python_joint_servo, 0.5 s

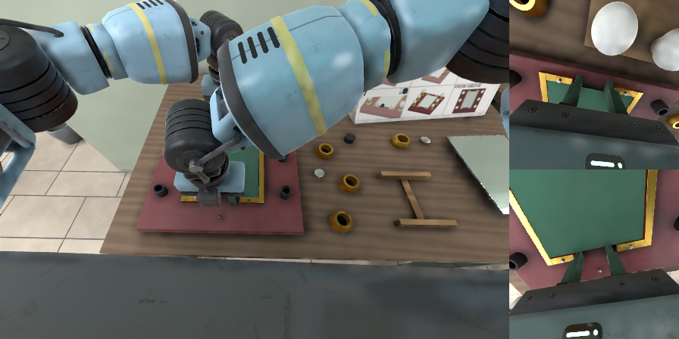R joints 143 -5 -113 105 -75 62 102, 364 82 838, 3 0 -100, 1 -100 0, 40. L joints 125 14 -101 67 99 -84 52, 605 84 839, -5 0 -100, 1 -100 0, 40. Torso joints 343. Base. Camera 203 2 1228, 52 2 -85, 4 -100 0
right.servo_j([2.492, -0.093, -1.967, 1.827, -1.315, 1.089, 1.773])
right.gripper.move(0.040)
left.servo_j([2.176, 0.246, -1.765, 1.167, 1.730, -1.460, 0.916])
left.gripper.move(0.040)
torso.move(0.343)
base.move(0.000, 0.000, 0.000)

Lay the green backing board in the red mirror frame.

right.servo_j([2.500, -0.096, -1.964, 1.837, -1.323, 1.086, 1.788])
left.servo_j([2.171, 0.235, -1.763, 1.134, 1.736, -1.474, 0.899])
